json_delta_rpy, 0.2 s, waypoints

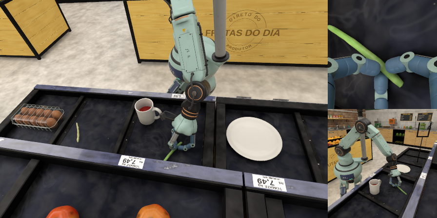R 363 470 4, 50 11 -86, -84 -20 -51, 9, tips 0 -12 131, 13 6 132, -12 5 132. Camera 553 787 657, -30 -59 -74, -83 55 -10

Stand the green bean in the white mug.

{"arm": {"position": {"x": 1.3, "y": 0.6, "z": 4.0}, "rotation": {"roll": -0.1, "pitch": -0.1, "yaw": 0.0}, "grip": 0.00, "thumb": {"thumb_x": 0.0, "thumb_y": -0.1, "thumb_z": 0.9}, "index": {"index_x": -4.3, "index_y": -1.6, "index_z": -2.6}, "middle": {"middle_x": 4.1, "middle_y": -0.5, "middle_z": -2.4}}}
